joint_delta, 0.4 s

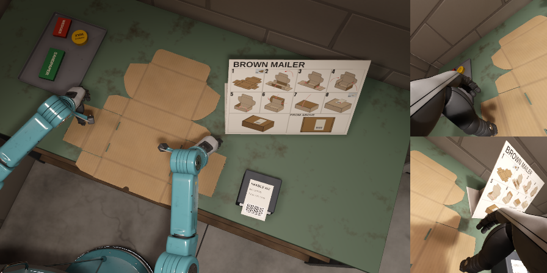R joints 48 11 -23 71 6 -85 39, 611 -228 939, -12 5 -99, 92 -38 -12, 72, tips 15 3 125, 21 90 126, 4 90 125. L joints 52 11 -35 69 11 -85 47, 615 183 939, -11 -4 -99, -93 -36 12, 72, tips 15 -3 124, 21 -91 125, 4 -91 125. Torso joints 381. Base. Camera 324 -338 2173, 27 10 -96, 36 -93 0

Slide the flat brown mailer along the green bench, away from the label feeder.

R483472554524453490464501t500500500i500500500m500500500 L473466575524435484454501t500500500i500500500m500500500 T470 B500500500
